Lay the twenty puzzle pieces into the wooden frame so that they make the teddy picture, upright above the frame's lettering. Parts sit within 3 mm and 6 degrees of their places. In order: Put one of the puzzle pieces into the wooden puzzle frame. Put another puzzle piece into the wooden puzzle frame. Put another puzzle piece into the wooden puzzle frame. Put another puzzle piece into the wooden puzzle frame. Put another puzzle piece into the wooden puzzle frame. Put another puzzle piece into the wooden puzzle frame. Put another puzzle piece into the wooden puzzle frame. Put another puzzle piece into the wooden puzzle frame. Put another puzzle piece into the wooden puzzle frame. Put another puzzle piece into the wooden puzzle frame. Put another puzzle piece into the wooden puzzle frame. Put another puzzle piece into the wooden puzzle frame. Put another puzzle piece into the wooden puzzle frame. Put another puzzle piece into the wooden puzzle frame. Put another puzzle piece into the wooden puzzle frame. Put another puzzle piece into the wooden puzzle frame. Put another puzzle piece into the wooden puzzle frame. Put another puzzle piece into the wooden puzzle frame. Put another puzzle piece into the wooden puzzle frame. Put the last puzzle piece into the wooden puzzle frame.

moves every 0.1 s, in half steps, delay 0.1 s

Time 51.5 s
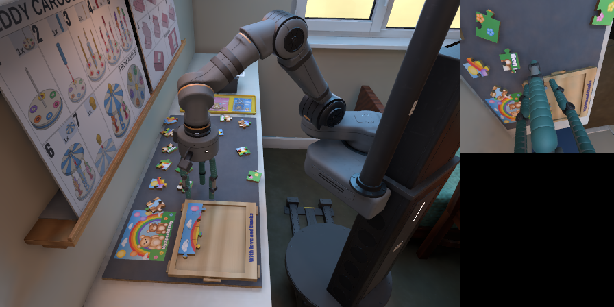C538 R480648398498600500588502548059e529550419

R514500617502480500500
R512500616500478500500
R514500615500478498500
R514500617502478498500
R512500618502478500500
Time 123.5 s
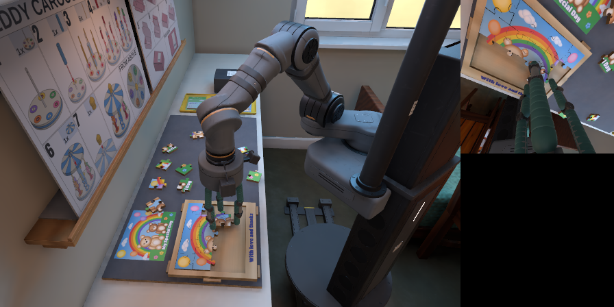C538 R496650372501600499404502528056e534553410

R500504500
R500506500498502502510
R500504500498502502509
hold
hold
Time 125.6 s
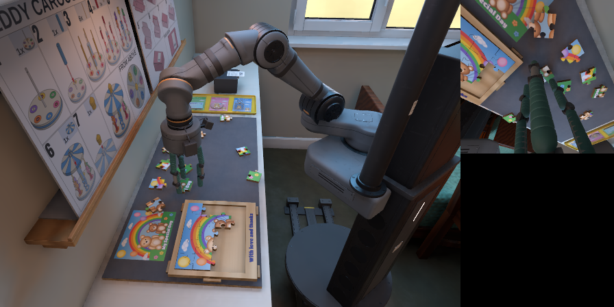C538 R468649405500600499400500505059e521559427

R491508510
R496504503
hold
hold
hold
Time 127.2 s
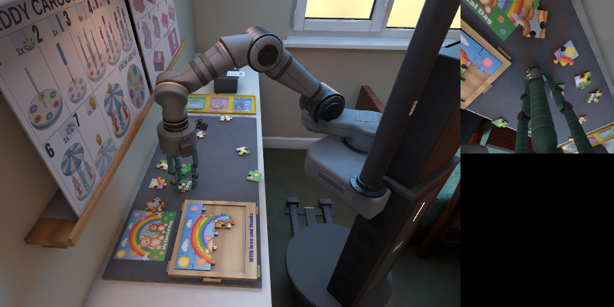C538 R465653408500600500400500502047e518561428

hold
hold
R500500500500500500490
hold
R500494500
R500488500
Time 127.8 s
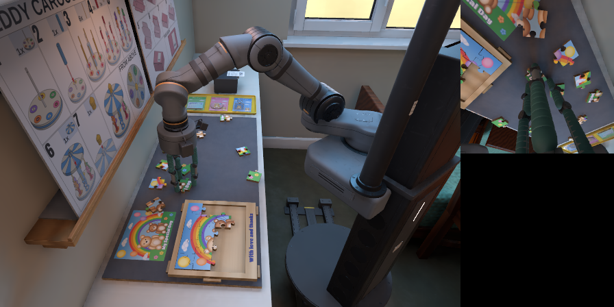C538 R465653408500600500400500502046e518561428

R500482500
R500480500
hold
R500496500
hold
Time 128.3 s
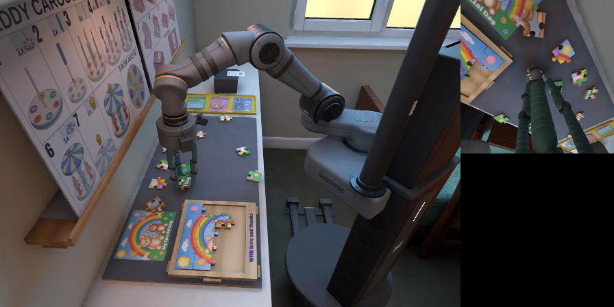C538 R465649408499600500400499502046e519560428

hold
R507496493
R519492483500498500500
R538490463500494500500
R556492448500492500500
R570494433500492500500
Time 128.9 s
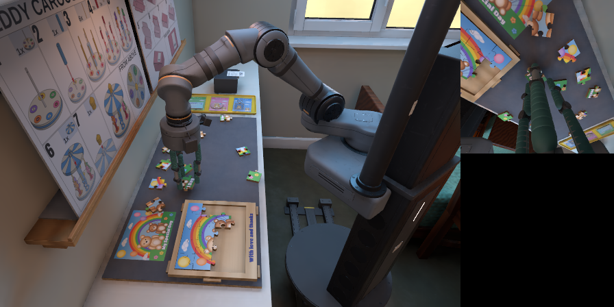C538 R470647404499600500400499500046e522557426

R579496426500492498500
R582498423500490498500
R581500425500490498500
R577500428500490498500
R570500435500492498500
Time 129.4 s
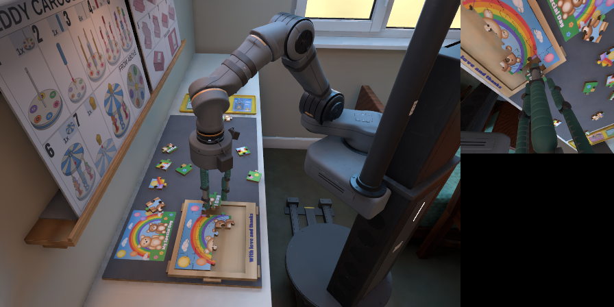C538 R491647385499600500400499492046e535551418

R556502448500494498500
R540506463500494498500
R523508478
R510508488
R503506495
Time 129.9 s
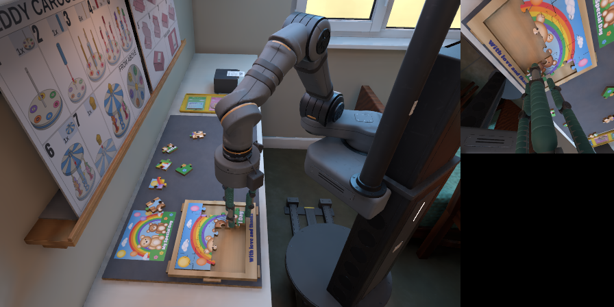C538 R504648372500600500401500486046e540549412

R502504500
hold
hold
hold
R498502500
R500504500
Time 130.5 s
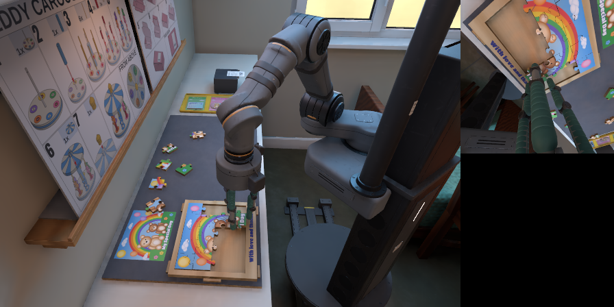C538 R505649372500600500401500486046e540549411

hold
R500502500
hold
hold
R500502500
R500506500
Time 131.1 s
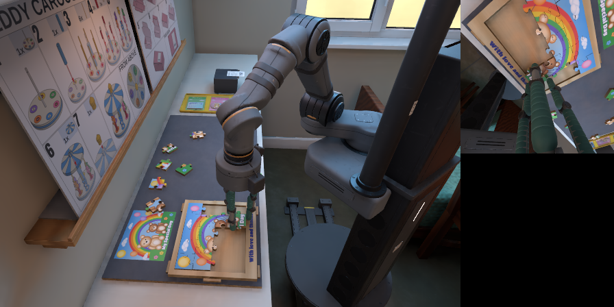C538 R505649372500600500401500486046e540550411

hold
hold
hold
R500502500502500500500
R500506498502500500510
hold
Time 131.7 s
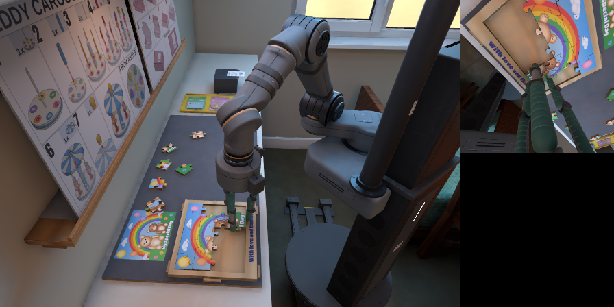C538 R505650372500600500401500486046e540550411

hold
hold
hold
hold
R500496500
R498492500
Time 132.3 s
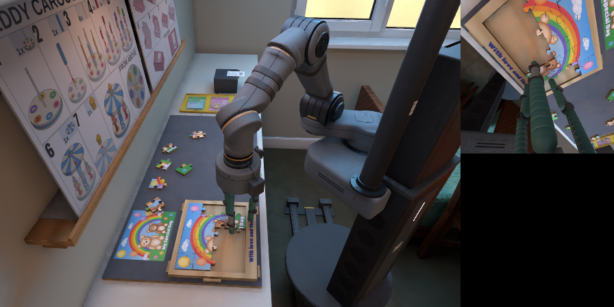C538 R505651371500600501401500486056e540550410

R491488506498506500500
R480488514496512503500
R460492527495526505500
R440494539491540506500
R423496550487550508500
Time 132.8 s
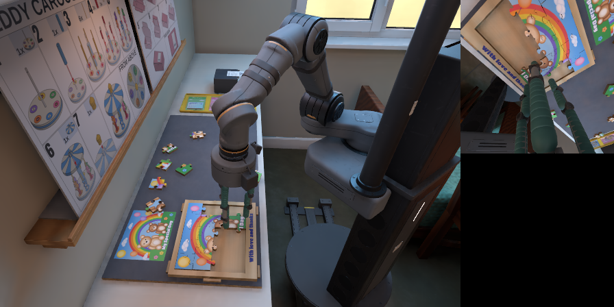C538 R500648375498600499400498496056e539550414

R414496557488554510500
R410496558488556512500
R410498558490556514500
R410498558491556516500
R411496560493558517500
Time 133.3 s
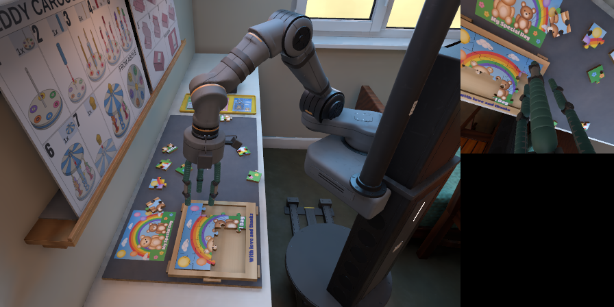C538 R477647389486599491411492546056e533551425

R413496559495556519500
R414496557497554519500
R425500549499546516500
R440506539500538512500
R460508525502526510500
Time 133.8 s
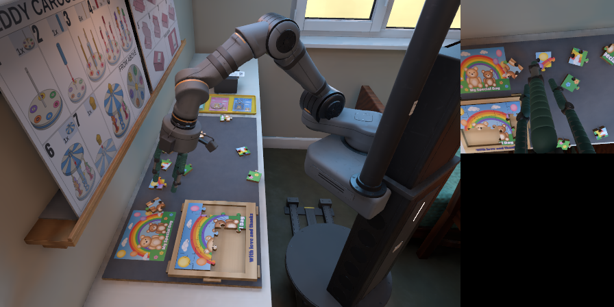C538 R454647405469595497447485583056e527554429

R476510514501516506500
R491508506501506504500
R496506501
hold
hold
